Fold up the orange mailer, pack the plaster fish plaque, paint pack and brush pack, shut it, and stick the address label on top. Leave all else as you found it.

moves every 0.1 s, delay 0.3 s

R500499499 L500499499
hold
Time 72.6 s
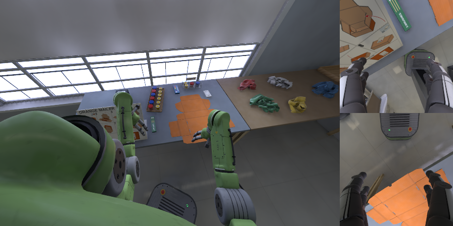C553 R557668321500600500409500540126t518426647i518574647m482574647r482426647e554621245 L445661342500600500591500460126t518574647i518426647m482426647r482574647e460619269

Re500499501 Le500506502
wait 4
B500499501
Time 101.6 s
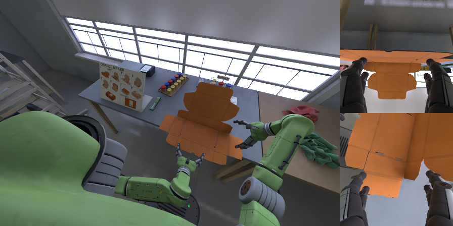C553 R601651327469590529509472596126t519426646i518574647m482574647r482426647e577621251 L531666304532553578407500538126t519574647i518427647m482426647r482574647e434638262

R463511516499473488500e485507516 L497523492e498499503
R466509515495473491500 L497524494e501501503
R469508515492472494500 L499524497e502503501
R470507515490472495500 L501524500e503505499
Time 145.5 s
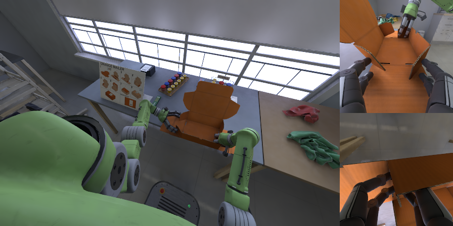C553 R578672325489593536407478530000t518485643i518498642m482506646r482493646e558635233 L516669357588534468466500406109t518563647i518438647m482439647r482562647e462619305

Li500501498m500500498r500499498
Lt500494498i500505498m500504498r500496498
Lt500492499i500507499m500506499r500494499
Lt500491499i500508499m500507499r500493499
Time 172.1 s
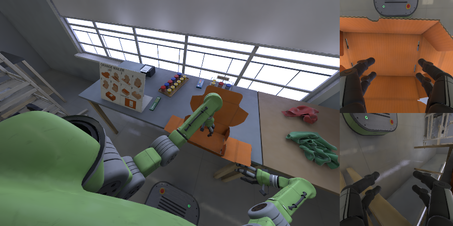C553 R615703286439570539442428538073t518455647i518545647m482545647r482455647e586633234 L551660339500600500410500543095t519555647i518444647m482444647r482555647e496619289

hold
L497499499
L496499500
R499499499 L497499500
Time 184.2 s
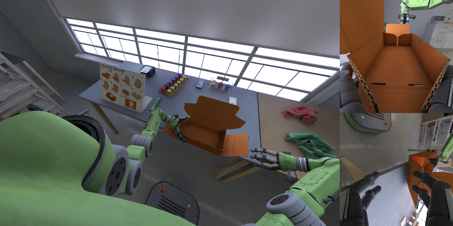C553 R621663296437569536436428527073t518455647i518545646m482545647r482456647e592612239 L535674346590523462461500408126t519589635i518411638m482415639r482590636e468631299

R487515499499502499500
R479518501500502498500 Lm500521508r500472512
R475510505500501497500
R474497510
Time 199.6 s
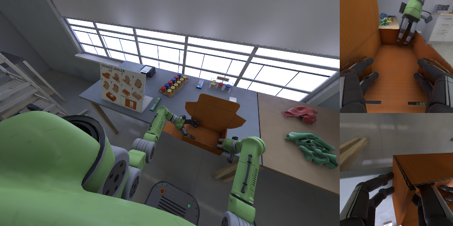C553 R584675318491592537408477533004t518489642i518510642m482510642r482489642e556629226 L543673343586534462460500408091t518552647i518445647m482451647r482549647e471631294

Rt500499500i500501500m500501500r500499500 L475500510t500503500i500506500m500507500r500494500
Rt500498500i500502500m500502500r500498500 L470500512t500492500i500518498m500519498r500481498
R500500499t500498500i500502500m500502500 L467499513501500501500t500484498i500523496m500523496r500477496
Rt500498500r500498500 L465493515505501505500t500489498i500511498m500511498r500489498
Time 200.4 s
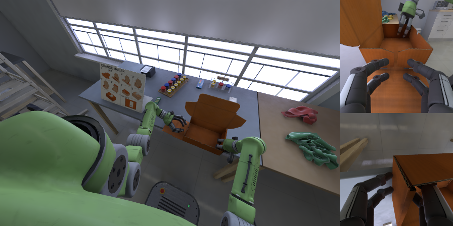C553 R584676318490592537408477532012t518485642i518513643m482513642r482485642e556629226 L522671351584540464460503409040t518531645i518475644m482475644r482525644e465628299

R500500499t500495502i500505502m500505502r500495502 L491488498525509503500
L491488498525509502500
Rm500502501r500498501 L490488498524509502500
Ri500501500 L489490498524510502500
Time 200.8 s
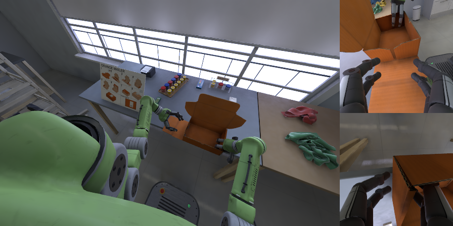C553 R584676318490592537408477532026t518479646i518521646m482521645r482479645e556629226 L514667353577557471450526418073t518545647i518456647m482456647r482544647e463627295

Rt500498501 L487492497524511502500
L480499494522513501500
L472506491521515501500
L466513489519517501500
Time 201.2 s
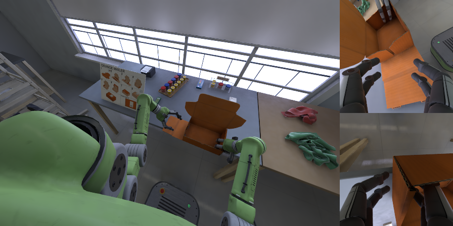C553 R584676318490592537408477532029t518477646i518523647m482523647r482477646e556629226 L510663353572567483439550439074t518545647i518455647m482456647r482544647e463629288

L462517488518519501500
L461518487518519501500
Rt500498500 L463518487517518502500
L477511492511512502500
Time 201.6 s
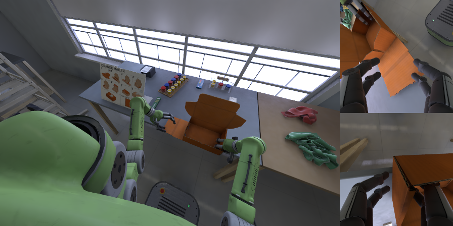C553 R584676318490592537408477532030t518477646i518523647m482524647r482477646e556629226 L497666350568573489428563471074t518545647i518455647m482456647r482544647e461632281

Rt500497501 L492504497
Rt500498501
hold
R500500500499500500500t500495501i500503500m500503500r500497500 L500499499
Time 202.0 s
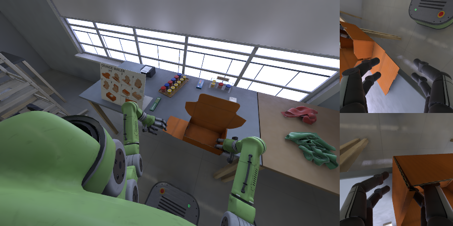C553 R584676318490592537408477532031t518477646i518523647m482524647r482477646e556629226 L485672346564576490424565499074t518545647i518455647m482456647r482544647e459635277

R501501502495500498500t500488500i500509500m500508500r500491500
R501501504490501497500t500480500i500514500m500513500r500486500
R501501506487502496500t500479500i500511500m500511500r500489500
R501501507486502495500t500483500 L498502499501501499500
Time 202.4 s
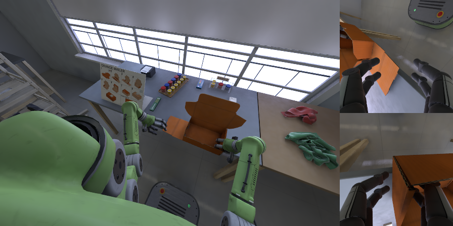C553 R584676318490593536408478533033t518476646i518525647m482525647r482475646e556629227 L485672346564576490423564499074t518545647i518455647m482456647r482544647e459635277

R500501508486501495500t500489500 L485516493502505496500
R498501508486501495500t500495500 L472530487504510494500
R495500509486501495500t500506500 L468539485504511493500
R493499509487501495500t500509500 L474541487504511494500
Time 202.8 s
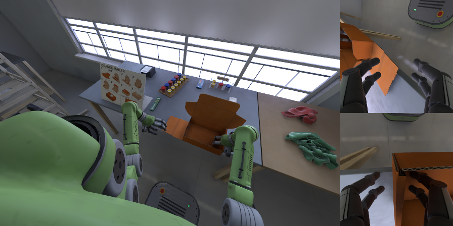C553 R584676320497598518408491538066t518455646i518537647m482537647r482463646e559626236 L484673345565576490424565501074t518545647i518455647m482456647r482544647e459635277

R492499507492501497500t500508500 L491545492503508496500
R493501504t500504500e499496508 L508547497501505499500e500519505
R495505501e499505502 L519540502501503501500e502512502
R496507500 L523529506501502501500
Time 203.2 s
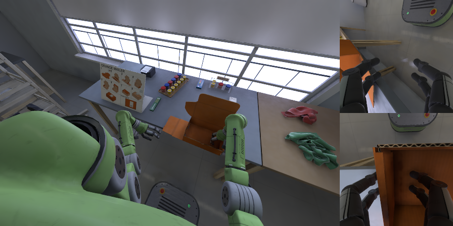C553 R582677323504600499408505540062t518459646i518537647m482537647r482463646e561621248 L473689340570570483432572516074t518545647i518455647m482456647r482544647e456638278

R497507500 L525511510
Ri500504501m500504501 L523496513
Rm500506501 L516481510500500501500
Ri500507501m500507501 L508470505500500501500
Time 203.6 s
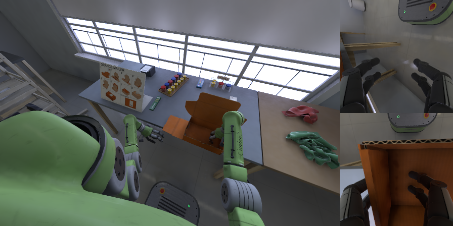C553 R580675325504600498409505540056t518462646i518534646m482534646r482463646e560619251 L481703342570569480434572519074t518545647i518455647m482456647r482544647e456641281

Ri500508502m500508502 L504464500501499501500
Rm500509502 L503461499502500501500
Ri500509502m500510502 L504460499502501501500
Ri500510502m500511502 L506459499503502500500m500499500
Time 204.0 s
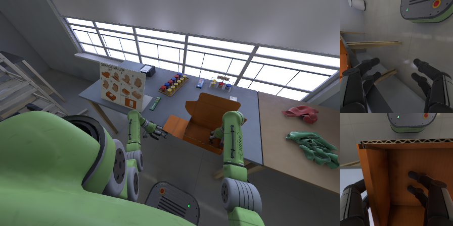C553 R580675325504600498408504540056t518462646i518534645m482533645r482462646e560619251 L486694345568570480433571519074t518545647i518455647m482456647r482544647e458640283

Ri500510502m500511502 L510460499503503499500
Ri500510502m500512501 L515462499503503499500
Ri500509501m500510501 L521466500502504499500
L527468500501505499500m500498499
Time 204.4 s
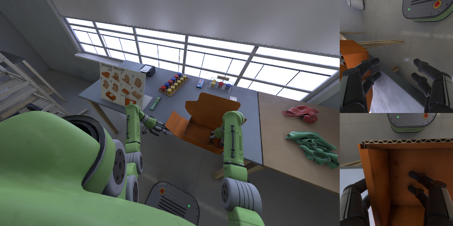C553 R580675325504600499408504540057t518462646i518535646m482535646r482462646e560619252 L488677345567572483432569523074t518545647i518455647m482456647r482544647e459636280

Rm500505501 L532472501501505499500
Ri500505501m500503501 L534476501500505499500
Rm500501501 L536481502500505498500
Ri500502501m500500501 L538485502500504498500m500498500
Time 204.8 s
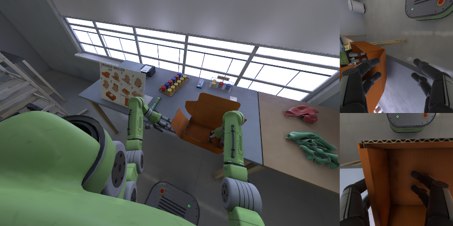C553 R580675325503600499408504540062t518462646i518540647m482543647r482462646e560619252 L498663345567572481434569529074t518545647i518455647m482456647r482544647e461631281

Rm500499501 L538490502500502498500
Ri500501501m500498500 L537493501501501498500t500501500i500498500r500502500
Ri500501501m500497500 L533498496502500499500i500497500
Ri500500501 L529502491503499500500t500499500i500498500m500501501r500500499
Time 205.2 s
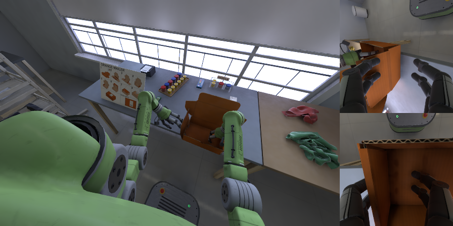C553 R580675325503600499408503540063t518462646i518541647m482543647r482462646e560619251 L513656346566571477437570533073t518545647i518456647m482455646r482544647e464628285

Rm500496500 L526508487504499500500t500499500r500499500
Rt500503500i500496500m500496500r500505500 L524512487506499501500i500496500m500501500
Rt500507500i500490499m500490499r500511499 L515509492
Rt500510499i500485498m500485498r500515498 L506504496i500497500
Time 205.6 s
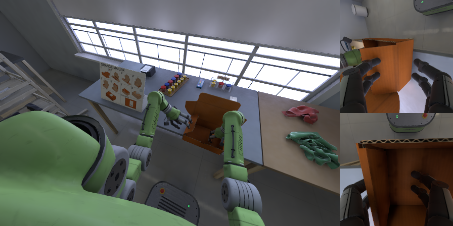C553 R580675325503600499408503540062t518462646i518540647m482542647r482462647e561619251 L526656344567571479438570535072t518545647i518457646m482454647r482545646e468629285

Rt500508499i500487499m500488499r500513498
Rt500507499m500496500r500510499
Rt500503500i500498501m500503501r500506499
Rt500501500i500502501m500505501r500503500 L501501499501500502500t500498500i500503500m500502500r500499500
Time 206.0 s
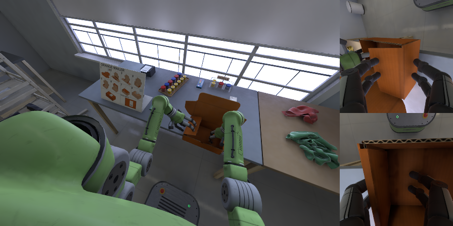C553 R580676325504600499409504540051t518466646i518533645m482532645r482466646e560619252 L531659342567572482437567538075t518545647i518454646m482455646r482545647e469632281

Ri500503501m500506501r500502500 L504507498506499508500t500497500i500506500m500505500r500495500
Rt500501500i500504501m500507501r500501500 L507512497511498515500t500492499i500513500m500512499r500488499
Rt500499500i500505501r500501500 L507513497514497519500t500483497i500526497m500524496r500476496
L505511497515496519500t500482497i500528495m500525495r500475495
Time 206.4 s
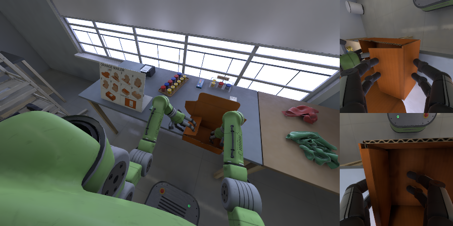C553 R580676325504600498409505540048t518466646i518531645m482531645r482466646e560619251 L531659342565574483435566539074t518544647i518453646m482456646r482544647e469632281

L502510497514496515500t500493499i500512498m500509499r500488498
Ri500506502r500501500 L502508497512496511500t500503501i500494501m500492502r500499500
Rm500507502r500501500 L501509498510497508500t500506501i500490502m500487503r500503500
Rr500501500 L499510499508498505500i500495502r500503501
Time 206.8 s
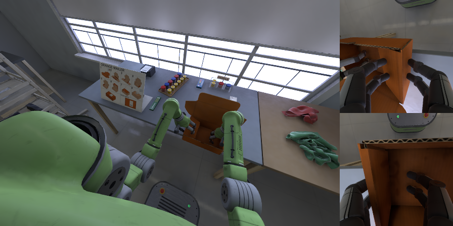C553 R580676325504600498409505540049t518465646i518530645m482531645r482466646e560619251 L532665341544590502420538545041t518530645i518473644m482480643r482530645e471634277

L497510500506499502500t500494500i500509500m500504500r500493500
R498506498t500502500i500503501m500504501r500502500 L496510501504500500500
Rt500498500i500506501m500505501r500498500 L495510501i500510499
Rt500497500i500508501m500507501r500496500 L495508502t500496500i500508499m500504500r500495500
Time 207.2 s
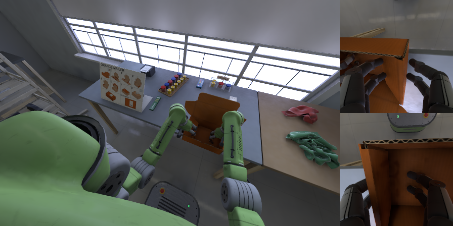C553 R580676325504600499409504540050t518465646i518531645m482532645r482465647e560619252 L532668342534593515415524546055t518535646i518464646m482469646r482532646e470636273

Rt500497500i500510502m500508502 L495508502t500494499i500510498m500507499r500492499
Ri500511502m500510502r500498500 L496506502t500493499i500511498m500508498r500491498
Ri500512502m500510502 L496504501t500493499i500512498m500509498r500491498
R497504498i500513502m500511502 L495502501t500493499i500512498m500510498r500491498
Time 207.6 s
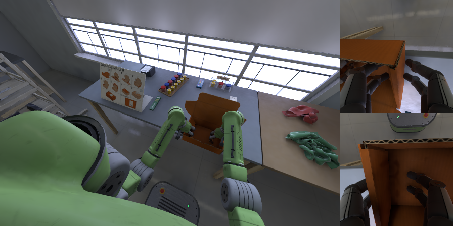C553 R580676325504600499409504540052t518463646i518531645m482532645r482463647e560619252 L530671342535592517415523547038t518526646i518472646m482476645r482524645e469638270

R497492498i500514502m500511502 Lt500493498i500512497m500510497r500490497
R498478498m500509501 L497501501t500493498i500513497m500511497r500488497
R499462500i500501500m500502500 Lt500493498i500515496m500512496r500487496
R500455498501500500500i500494499m500496499 L498500500t500493497i500516495m500514495r500486495
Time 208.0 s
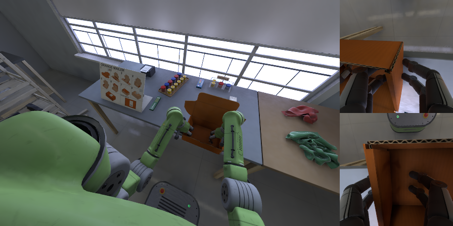C553 R580675325504600498409504540059t518462646i518538647m482538647r482462647e560619252 L529673343535592517415523547025t518519645i518478645m482482645r482519645e468638270

R502456493503500501500i500493499m500494499 L499499499t500492497i500517495m500515495r500485495
R504459488506500502500 Lt500491497i500517494m500515494r500484494
R506466482511500503500 L500499499t500490496i500517494m500516494r500483493
R508472479513500504500 L500498499t500489495i500518493m500516493r500481492
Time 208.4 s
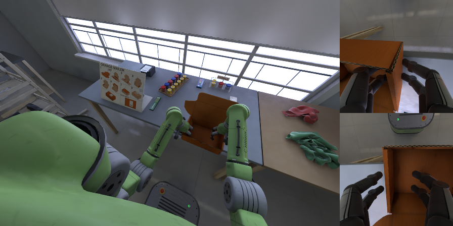C553 R580660324504600500408504540063t518462646i518541647m482541647r482462647e560613251 L528672343535592517415523547022t518518645i518480645m482483644r482518645e468638269

R505484484509500503500 Lt500488495i500519492m500518492r500480491
L500498499t500487495i500520492m500519492r500479491
Lt500486494i500522491m500520491r500478490
R500500501 L500498501i500523491m500521491r500477490
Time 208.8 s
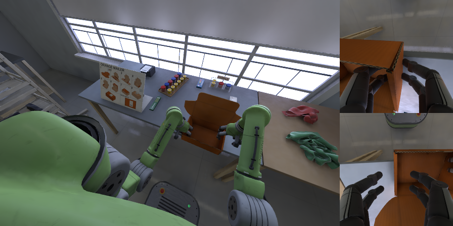C553 R582646318500599515409494540060t518462646i518538646m482538646r482462647e559610241 L528672343535592517415523547022t518518645i518481645m482484644r482518645e468638269

Lt500485494i500523490m500522490r500475489
Lt500484493i500524489m500523489r500474488
L499500498t500483492i500525488m500524488r500474487
Lt500482492i500526488m500525487r500473486
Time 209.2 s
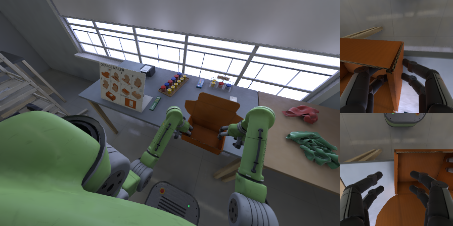C553 R582646317499599516409493540060t518462646i518538646m482538646r482462647e559611239 L528672343535592517415523547021t518518645i518482645m482484644r482518645e469638269

L499501499t500482492i500527488m500526487r500472486
L500501500i500523489m500523488
Li500519491m500521490
L500500499i500513494m500518492
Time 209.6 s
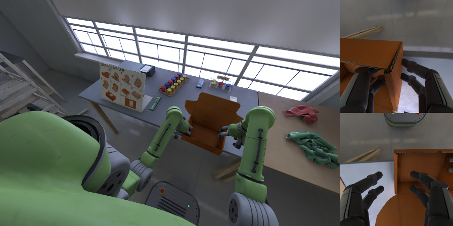C553 R582646317499599516409493540060t518462646i518538646m482538646r482462647e559610239 L528672343534592517415523547014t518516644i518486643m482487643r482516644e468638270

Lm500518491
Li500514494
hold
hold
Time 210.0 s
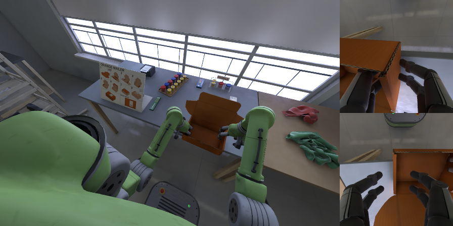C553 R582646317499599515409493540060t518462646i518538646m482538646r482462647e559610239 L528672343534592517415523547005t518512643i518491641m482491642r482511643e468638269

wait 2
R500500499 L499499499
hold
R500500499
hold
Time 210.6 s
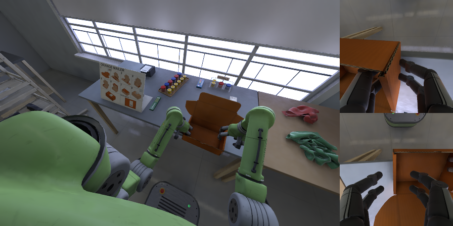C553 R583646317499599515409493540060t518462646i518538646m482538646r482462647e559610239 L528672343534592517415523547005t518512643i518491642m482491642r482511643e468638269

hold
R492500502e499503502 L496499507500499500500
R484500506e498506505 L492499516e502500505
R480499508e497508508 L488499525500498500500e502497506
R481498509e499504505 L486499530500498500500e505496518
R481500508 L486498532500498500500i500514494
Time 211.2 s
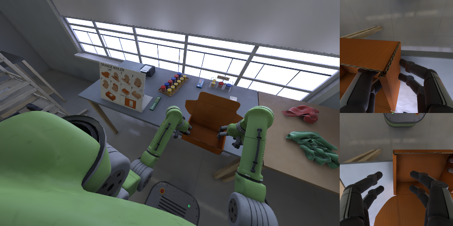C553 R581646318499599516409493540060t518462646i518538646m482538646r482462647e559610239 L527672345534592517414523546005t518512643i518491642m482491642r482511643e468638270

R481500508 L487498530500498500500
R480499508 L488499526r500477487
R482499507 L490500520501499500500
R489499505 L494502510
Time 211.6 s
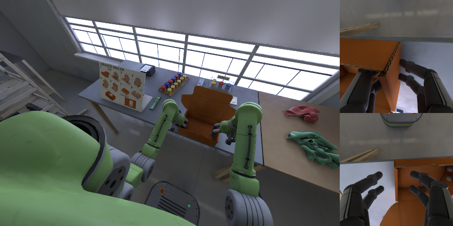C553 R573646322500599515409493540060t518462646i518538646m482538646r482462647e558612241 L522671357534592518413523544005t518512643i518491642m482491642r482511643e470636277

L498504503
L500507499500499500500
L500508498
R500500499 L500504498
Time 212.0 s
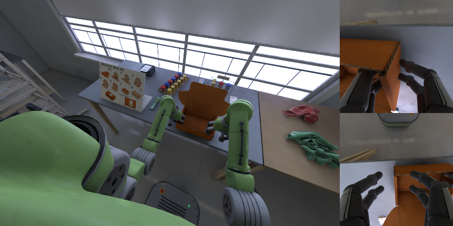C553 R567646324500599515409494540060t518462646i518538646m482538646r482462647e556611243 L519672364534592519413523543005t518512643i518491642m482491642r482511643e471635283

L500500498t500491496i500510495m500515493r500483491
Lt500497499i500504499m500506498r500494498
L500500498t500501500i500499500m500501500r500501500
Lt500501500m500499500r500501500
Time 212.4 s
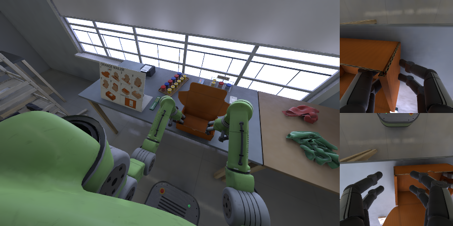C553 R567646325499599516409493540060t518462646i518538646m482538646r482462647e556611244 L518673365533592519413523543005t518511642i518491642m482490642r482510642e471635283

Lt500502500i500499500m500499500r500501500
Lt500502500i500498500m500498500r500502500
Lt500502500i500498500m500498500r500502500
Lr500502500
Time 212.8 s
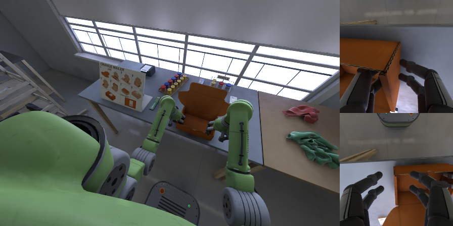C553 R567646324499599516409493540060t518462646i518538646m482538646r482462647e556611244 L518672364533592519413523543009t518513643i518489643m482488643r482512643e471635283

Lt500501501i500496501m500497501r500503501
Lt500504502i500493502m500494502r500506502
Lt500506503i500492503m500493503r500507503
Lt500506502i500493502m500493502r500506502
Li500496502m500495502r500504502
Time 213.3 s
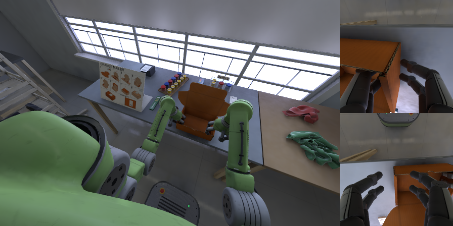C553 R567646324499599515409493540060t518462646i518538646m482538646r482462647e556611243 L518673364533592519413523543013t518516643i518486643m482486643r482515643e471635283

Lt500502501i500497501
Lt500502501
L500499499
R500495499 L500495499
